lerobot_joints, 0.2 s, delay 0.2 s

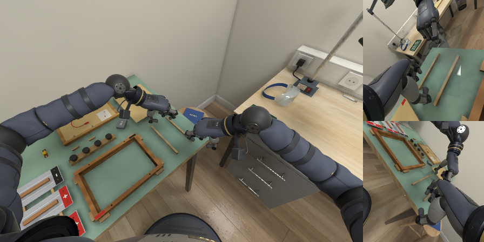R joints 38 37 -50 122 64 -68 -10, 410 -30 49, 3 12 -99, 27 96 12, 26, tips 17 18 107, 16 76 108, 6 44 75, -10 40 66, -21 39 59. L joints 57 50 -64 104 92 -56 -34, 500 118 50, 3 -11 -99, -24 96 -12, 26, tips 16 -18 107, 16 -75 107, 6 -43 74, -10 -40 66, -21 -39 60. Torso joints 654. Base. Camera 125 8 539, 62 6 -79, 10 -99 0
{"right_j1.pos": 38.1, "right_j2.pos": 37.5, "right_j3.pos": -50.1, "right_j4.pos": 122.5, "right_j5.pos": 64.4, "right_j6.pos": -67.8, "right_j7.pos": -10.3, "right_grip.pos": 27, "right_thumb_x.pos": 16.7, "right_thumb_y.pos": 18.4, "right_thumb_z.pos": 106.9, "right_index_x.pos": 16.2, "right_index_y.pos": 75.7, "right_index_z.pos": 108.0, "right_middle_x.pos": 6.3, "right_middle_y.pos": 43.5, "right_middle_z.pos": 74.6, "right_ring_x.pos": -9.9, "right_ring_y.pos": 40.0, "right_ring_z.pos": 66.5, "right_little_x.pos": -21.0, "right_little_y.pos": 39.1, "right_little_z.pos": 59.4, "left_j1.pos": 56.6, "left_j2.pos": 49.6, "left_j3.pos": -64.3, "left_j4.pos": 103.8, "left_j5.pos": 92.0, "left_j6.pos": -55.7, "left_j7.pos": -33.7, "left_grip.pos": 27, "left_thumb_x.pos": 16.3, "left_thumb_y.pos": -18.3, "left_thumb_z.pos": 106.7, "left_index_x.pos": 16.3, "left_index_y.pos": -75.0, "left_index_z.pos": 107.2, "left_middle_x.pos": 6.0, "left_middle_y.pos": -43.5, "left_middle_z.pos": 74.2, "left_ring_x.pos": -10.0, "left_ring_y.pos": -40.1, "left_ring_z.pos": 66.4, "left_little_x.pos": -21.0, "left_little_y.pos": -39.2, "left_little_z.pos": 59.7, "t1.pos": 654.4, "forward.pos": 0.0, "left.pos": 0.0, "turn_left.pos": 0.0}

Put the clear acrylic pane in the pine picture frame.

{"right_j1.pos": 40.5, "right_j2.pos": 39.2, "right_j3.pos": -49.2, "right_j4.pos": 116.6, "right_j5.pos": 77.9, "right_j6.pos": -68.7, "right_j7.pos": -27.1, "right_grip.pos": 11, "right_thumb_x.pos": 15.7, "right_thumb_y.pos": 23.4, "right_thumb_z.pos": 102.9, "right_index_x.pos": 16.2, "right_index_y.pos": 75.6, "right_index_z.pos": 108.0, "right_middle_x.pos": 6.3, "right_middle_y.pos": 43.5, "right_middle_z.pos": 74.7, "right_ring_x.pos": -10.0, "right_ring_y.pos": 40.0, "right_ring_z.pos": 66.6, "right_little_x.pos": -20.7, "right_little_y.pos": 39.1, "right_little_z.pos": 59.4, "left_j1.pos": 55.8, "left_j2.pos": 53.0, "left_j3.pos": -67.2, "left_j4.pos": 114.4, "left_j5.pos": 77.5, "left_j6.pos": -49.8, "left_j7.pos": -11.0, "left_grip.pos": 23, "left_thumb_x.pos": 20.3, "left_thumb_y.pos": -21.6, "left_thumb_z.pos": 104.5, "left_index_x.pos": 16.1, "left_index_y.pos": -75.1, "left_index_z.pos": 107.2, "left_middle_x.pos": 6.0, "left_middle_y.pos": -43.5, "left_middle_z.pos": 74.1, "left_ring_x.pos": -10.1, "left_ring_y.pos": -40.3, "left_ring_z.pos": 66.6, "left_little_x.pos": -21.6, "left_little_y.pos": -39.2, "left_little_z.pos": 59.3, "t1.pos": 655.2, "forward.pos": 0.0, "left.pos": 0.0, "turn_left.pos": 0.0}
